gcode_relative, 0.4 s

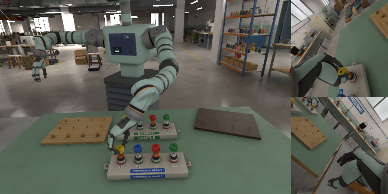R 430 -329 204, 0 -1 -100, 94 34 0, 50, tips 12 8 105, 20 71 106, 5 70 106. L 659 317 80, 1 -1 -100, -87 49 -1, 20, tips 23 -24 103, 19 -59 105, 3 -54 105. Base. Camera 1058 604 457, -84 -40 -37, -41 91 -3

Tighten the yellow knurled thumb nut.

T1 G91 G1 X-0.3 Y-1.4 Z-0.3 A0.0 B0.0 C0.0 S50.6
T2 G91 G1 X-4.6 Y3.8 Z21.4 A0.1 B0.4 C2.1 S37.5
T2 M100 (thumb) -3.1 11.1 0.7
T2 M100 (index) 0.1 -9.2 0.1
T2 M100 (middle) 0.3 -10.9 0.3
